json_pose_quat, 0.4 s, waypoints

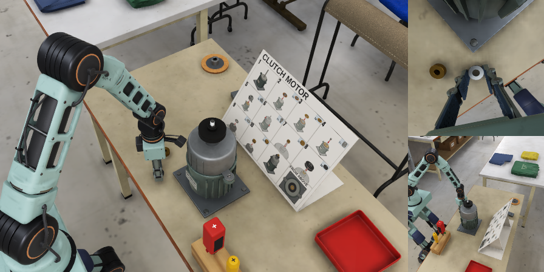R 413 180 22, 0 0 -100, -42 -91 0, 34. Base. Camera 141 -515 1130, 33 52 -79, 84 -54 0
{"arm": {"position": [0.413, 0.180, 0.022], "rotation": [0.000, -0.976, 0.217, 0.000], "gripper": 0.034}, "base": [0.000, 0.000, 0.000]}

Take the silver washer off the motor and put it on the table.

{"arm": {"position": [0.413, 0.180, 0.018], "rotation": [0.003, -0.976, 0.216, 0.005], "gripper": 0.054}}
